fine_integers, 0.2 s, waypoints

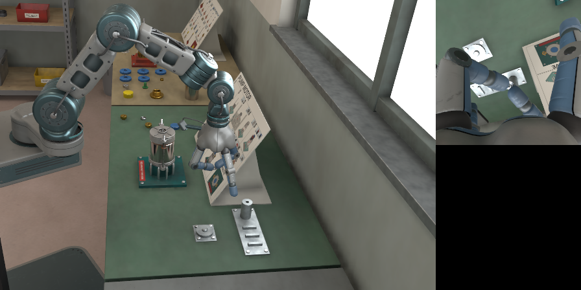R 407 -407 146, 0 -1 -100, 100 -9 0, 5, tips 0 -12 126, 103 0 154, 0 12 126, -103 0 153. Base. Camera -338 -1310 919, 55 66 -50, 80 -60 8
40698,-40668,14609,23131,21098,-81,520,0,-1199,12641,10252,0,15368,0,1220,12640,-10320,0,15318,0,0,0

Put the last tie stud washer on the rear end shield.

40955,-31213,18240,22126,22371,-8,186,0,-1158,12629,10289,0,15312,0,1040,12527,-10311,0,15326,-8,0,9
